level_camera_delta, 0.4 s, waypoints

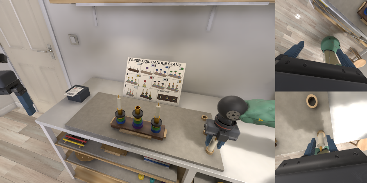R 334 507 348, 0 100 0, 95 0 -31, 36. L -377 258 286, 0 100 0, 100 0 4, 110. Camera 584, 0 55 84, 100 0 0

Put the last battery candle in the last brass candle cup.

R500505500500500500464 L500500500500500500500
